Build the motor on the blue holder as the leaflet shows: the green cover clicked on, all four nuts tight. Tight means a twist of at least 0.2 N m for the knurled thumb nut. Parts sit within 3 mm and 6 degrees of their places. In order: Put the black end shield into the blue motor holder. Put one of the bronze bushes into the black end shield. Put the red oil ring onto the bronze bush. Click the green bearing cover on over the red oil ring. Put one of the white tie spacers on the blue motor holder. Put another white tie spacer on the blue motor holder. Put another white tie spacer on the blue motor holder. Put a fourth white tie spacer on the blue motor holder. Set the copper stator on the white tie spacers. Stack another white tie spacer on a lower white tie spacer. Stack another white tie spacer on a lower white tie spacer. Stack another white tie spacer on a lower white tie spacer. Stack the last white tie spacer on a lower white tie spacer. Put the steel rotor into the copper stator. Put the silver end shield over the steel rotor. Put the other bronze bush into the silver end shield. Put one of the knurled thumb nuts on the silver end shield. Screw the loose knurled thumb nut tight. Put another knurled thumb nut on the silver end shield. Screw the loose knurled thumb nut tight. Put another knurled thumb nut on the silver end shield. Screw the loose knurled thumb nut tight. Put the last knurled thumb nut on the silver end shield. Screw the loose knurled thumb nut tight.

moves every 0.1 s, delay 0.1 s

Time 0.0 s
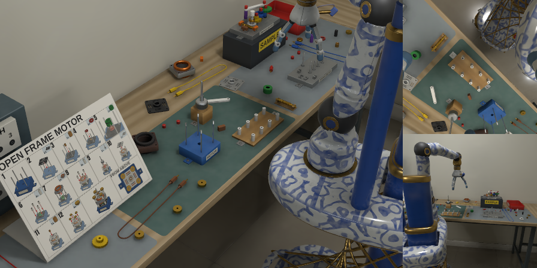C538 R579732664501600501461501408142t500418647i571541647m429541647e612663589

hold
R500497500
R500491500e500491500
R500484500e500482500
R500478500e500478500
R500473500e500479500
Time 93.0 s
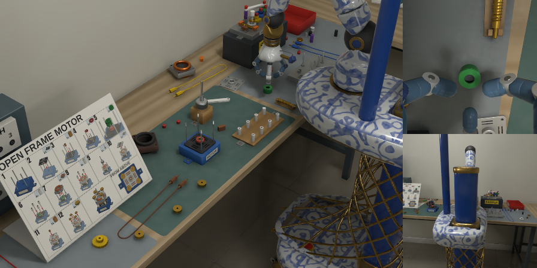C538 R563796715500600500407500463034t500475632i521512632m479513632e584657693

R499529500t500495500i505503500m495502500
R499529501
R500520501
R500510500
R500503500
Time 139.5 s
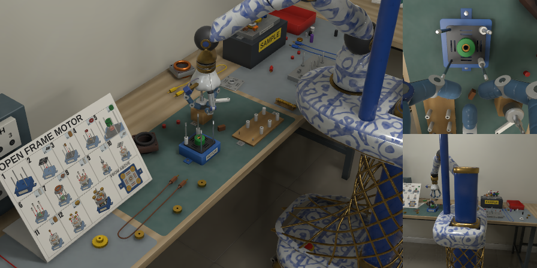C538 R507774638498600499468500595023t500481632i517510632m483510632e576665635

R540506525500518498500
R540508525501519499500
R539511524501519499500
R538514524500518499500
R536519523500518499500
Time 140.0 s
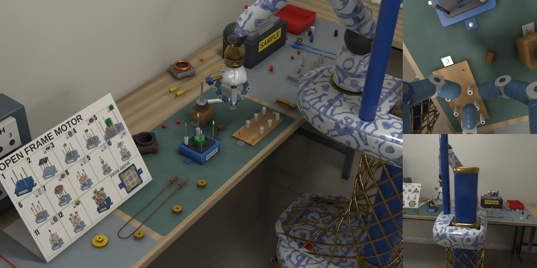C538 R529779651499600499503501600023t500481632i517510632m483510632e585657639

R532524521501517499500
R523530514501515499500
R513532508500512499500
R506521505500507499500
hold
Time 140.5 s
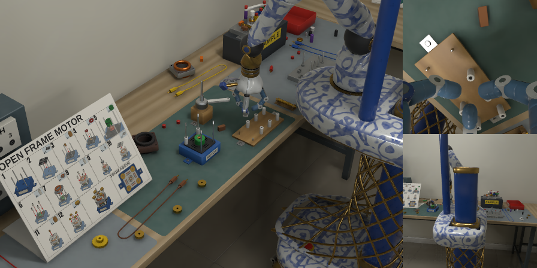C538 R540793659500600500527500596023t500481632i517510632m483510632e579660641

hold
hold
R500516500i501500500
R501530500
R500529500
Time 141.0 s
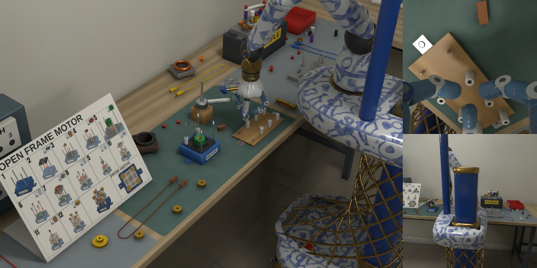C538 R540800658500600500527500596023t500481632i517510632m483510632e574664641

R500521500500500501500
R501511500
hold
hold
hold
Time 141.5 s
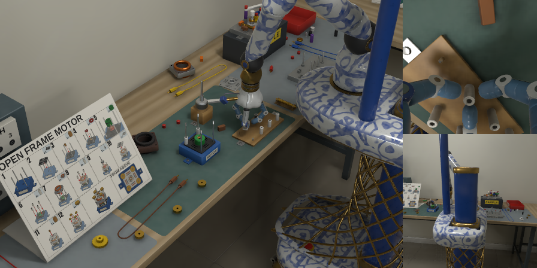C538 R541806658500600500527500596023t500481632i517510632m483510632e569667643

Rt500503500i498499500m502499500
Rt500505500i496498500m504498500
hold
Rt500504500i496498500m504498500
Rt500504500i496498500m504497500
Rt500504500i496498500m504497500
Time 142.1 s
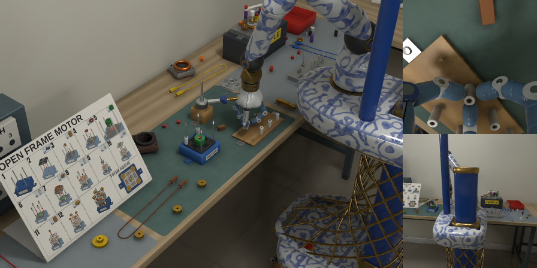C538 R541806658500600500527500596013t500486632i513508632m488507632e569667643

Rt500504500i496498500m504497500
Rt500501499i498499498m502499498
Rt500503497i494497495m506497495
Rt500506494i491494492m510495491
R500498500t500507495i491494493m510494492
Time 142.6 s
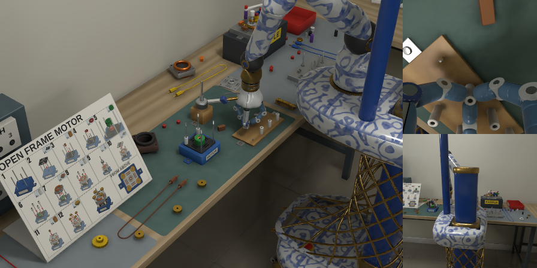C538 R541806658500600500527500596008t500488632i511506632m490506632e569667643

R500488500
R500477500m509494494
R501465500
R500457499500499499500
R496455494500497499500e534480490
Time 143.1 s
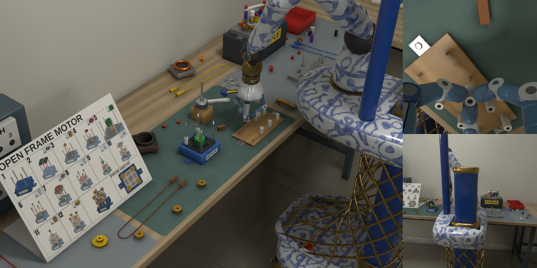C538 R540794658499600500527501596007t500489632i511506631m491506632e581659641

R489458488500494499500
R481466480501493499500
R473473473501492499500
R469479467500491500500
R468485466500491500500
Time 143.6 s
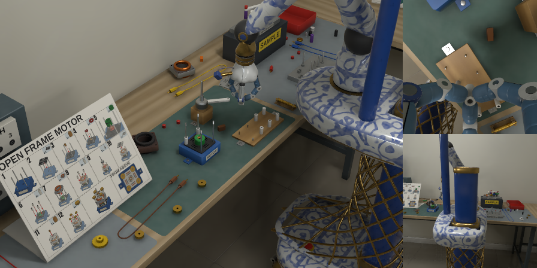C538 R532775650500600500517500599007t500489632i511506631m491506632e589655637

R467489466500491500500
R466492464500491500500
R466494464500492501500
R466497465499492501500
R467500466499492500500e481524485
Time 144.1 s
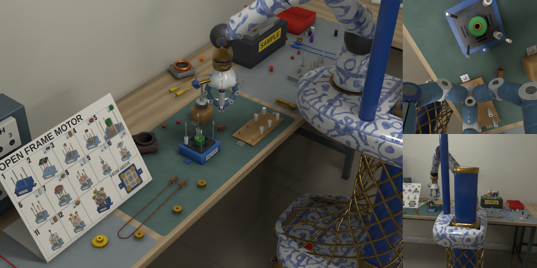C538 R512769629500600501499499600007t500489632i511506631m491506632e581665628

R469504468499492500500
R478511476499494501500
R488516488499497501500
R494511496
R498503499500499501500
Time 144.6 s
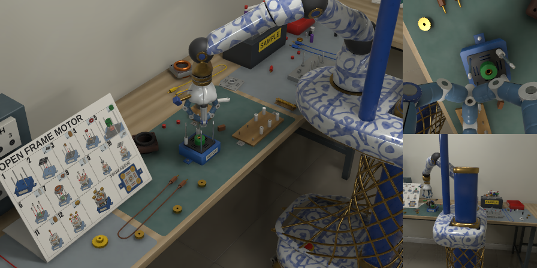C538 R500774616501600500488500599007t500489632i511506631m491506632e573675623

hold
hold
hold
R501502500
R501504500
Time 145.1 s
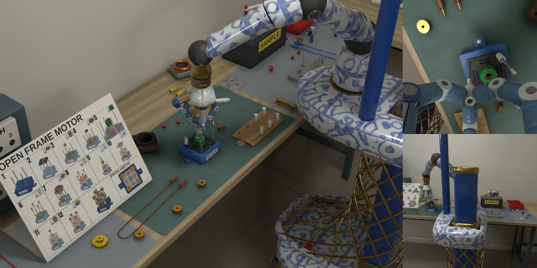C538 R500775616500600500488500599007t500489632i511506631m491506632e573675623

R501504500500500501500
R500504501
R500504500m508493493
R500505500
R500505500
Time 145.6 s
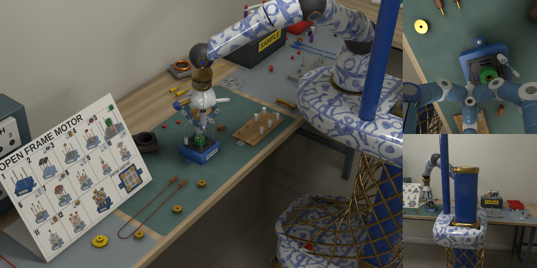C538 R500777616499600500488500599007t500489632i511506631m490505632e573676623

R500505500
hold
hold
hold
hold
R500517500
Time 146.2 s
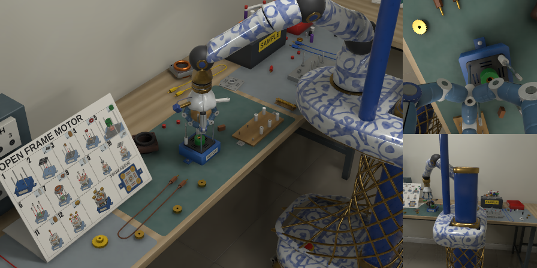C538 R500779616499600500488500599007t500489632i511506631m490505632e573677622

R500533500
R500537500
R500533500
R500525500
R500517500t500507495i492494495m508495494
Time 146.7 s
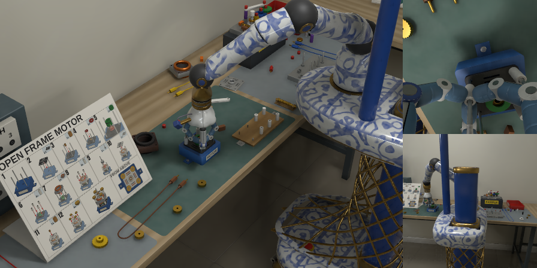C538 R500795616500600500488499599007t500488632i510506631m490505632e568684621

R500509500
hold
hold
R500499501t500505497i494495496m506496496
Rt500502499i498498499m502498499
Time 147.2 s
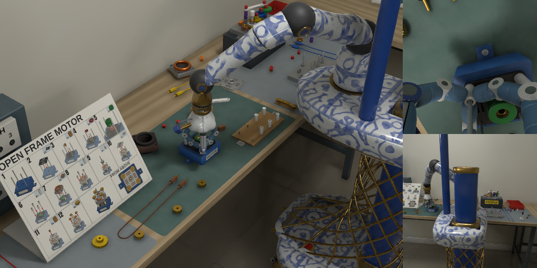C538 R500798616499600500488500599007t500488632i511506632m490505632e567686620

R500498500t500499500i500501500m499500500
Rt500499500i501501500m499501500
R500498500t500498499i502501499m498501499
R500496500t500498499i502501499
R500482500t500494500i505502500m495503500
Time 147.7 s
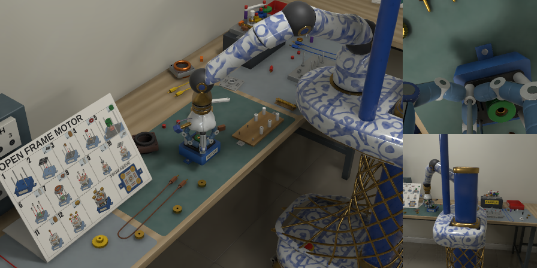C538 R500797616499600500488500599012t500486631i513507631m488506632e567686621

R501466501i504502501
R501454501i503502501
R504450502500501499500e517476504
R519463513500505499500e523472505
R535481523500508499500
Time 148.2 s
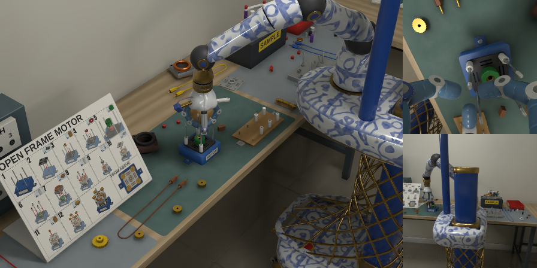C538 R504776618499600500491500600022t500481632i516509632m484509632e576672623

R544492529500509499500
R547499530500509499500
R546504531500509499500
R547507531501510499500
R547510530501510499500
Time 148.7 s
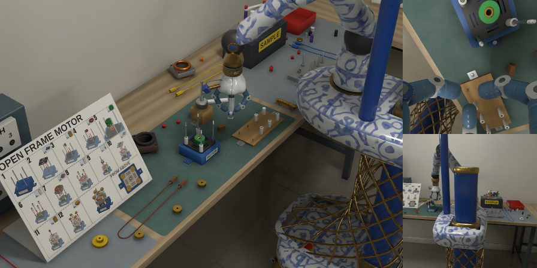C538 R526775633499600499506501600022t500480632i516510632m484509632e587659630

R546514530500509499500
R543520529500509499500
R538526526501509499500
R527532518501508499500
R515534510501506499500
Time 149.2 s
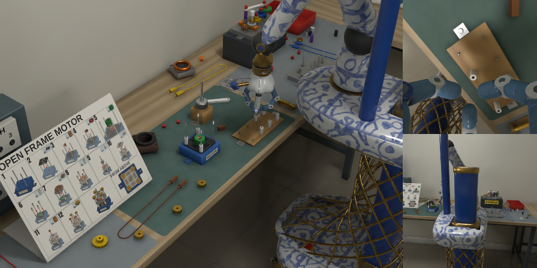C538 R549785648499600499523501597022t500480632i516510632m483509632e593653638

R507523505
hold
R501500500
hold
R500502500i501500500m499501500
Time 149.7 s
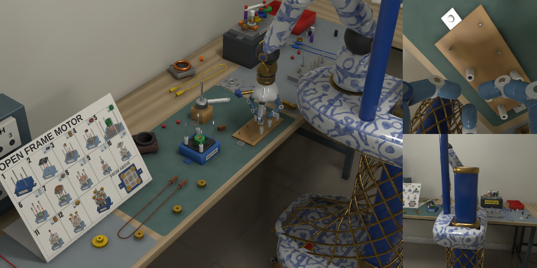C538 R551793650500600500527500596022t500480632i516510632m483509632e585657638

R500515500
R500528501
R499528501
R499521500
R500511500
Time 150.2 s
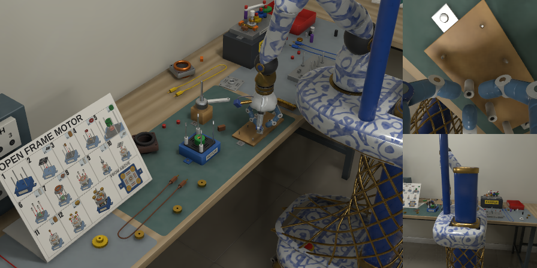C538 R552805650500600500527499596024t500480632i517510632m483510632e574664640

hold
hold
hold
Rt500502500i498499500m502499500
Rt500505500i496498500m504498500
Ri496498500
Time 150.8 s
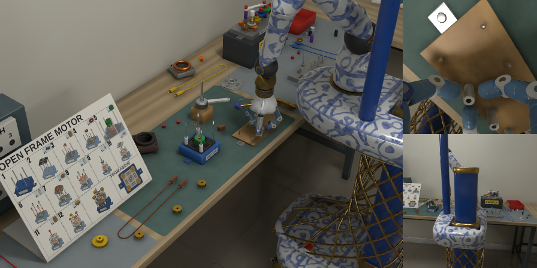C538 R552806650500600500527500596022t500482632i517509632m483510632e573664642

Rt500504500i496498500m504498500
Rt500503500i496498500m504498500
Rt500503500i496498500m504498500
Rt500504500i496498500m504498500
Rt500499500i499500499m501499499
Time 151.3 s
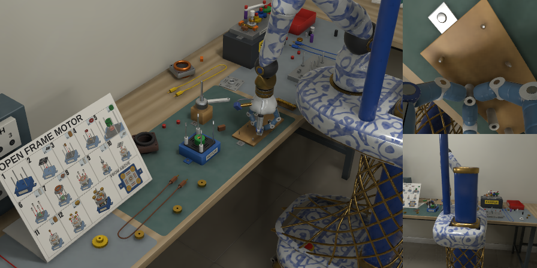C538 R552806650500600500527500596010t500487632i511506633m489507633e573664642

Rt500502498i496497496m504497496
Rt500505496i492495493m508495493
R500498500t500507495i490494493m510495493
R500489500i491495494m509495494e511494493
R500479500e521487489
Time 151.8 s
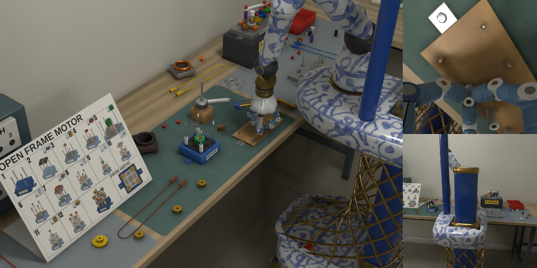C538 R552805650500600500527500596007t500488631i510505631m490506631e575663640

R500469499500502500500e530482488
R500462499500503500500e537480490
R498458499500504499500
R494456498500505499500
R489457496500505499500
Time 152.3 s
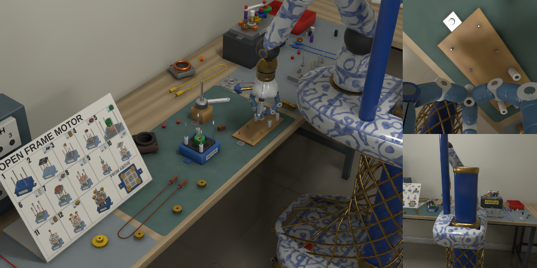C538 R550785649500600499531501595007t500488631i510505631m490506631e595652638

R486462494501504499500
R490477496501503499500
hold
hold
hold
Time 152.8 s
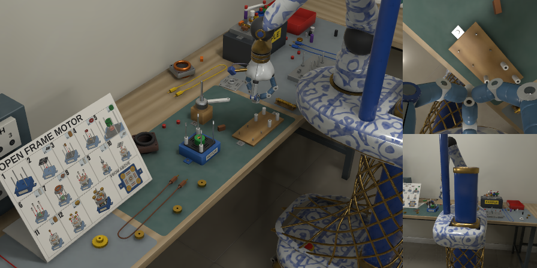C538 R546772647500600500537500593007t500488631i510505631m490506631e601649639

B500501500
B503507500
B508519500
B513532500
B516541499
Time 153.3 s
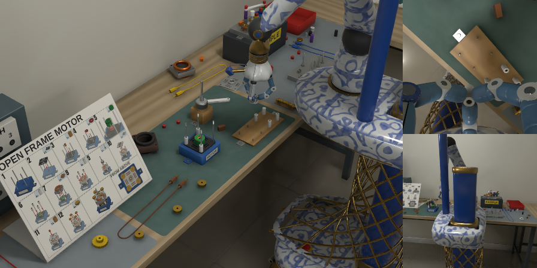C538 R541772645500600500537500593007t500488631i510505631m490506631e593649635

B518546499
B518546499
B517542499
B513533500
B509521500
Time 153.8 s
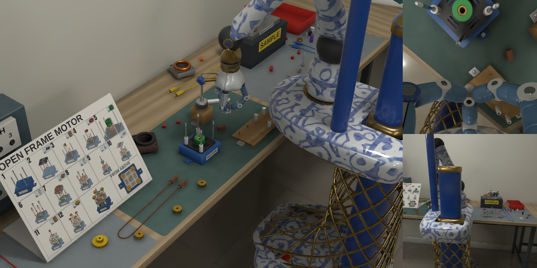C538 R518772632500600500537500593007t500488631i510505631m490506631e572649622

hold
Ri492494494m508495494
hold
hold
hold
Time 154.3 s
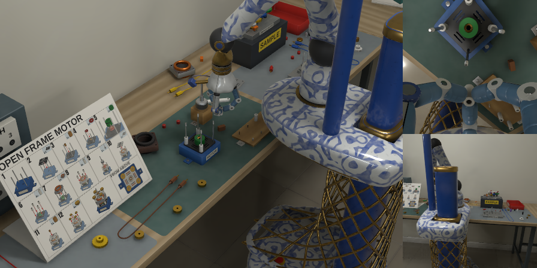C538 R515772630500600500537500593007t500488631i510505631m490506631e570649621

hold
hold
hold
R490498497500501500500
R481498494500502500500
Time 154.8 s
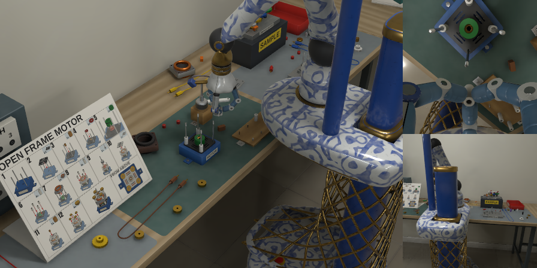C538 R514772630500600500537500593007t500488631i510505631m490506631e569650621

R485505495500502500500
R494510498
R498507500
hold
hold
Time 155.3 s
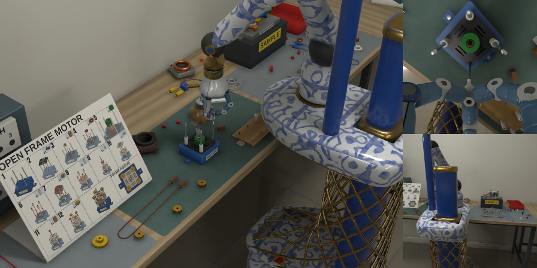C538 R510775629501600500539500592007t500488631i510505631m490506631e565653618

hold
R501501500i493494495m507494495
R501503500
R500503500501500500500
R500504500
R500504500
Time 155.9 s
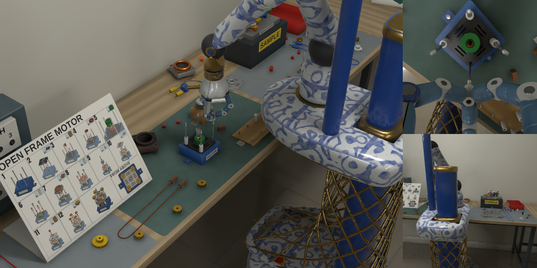C538 R510776628500600500539499592007t500488631i510505632m490505631e565653617

R500504501
R500504501
R500504500
R500503500
Rt500507495
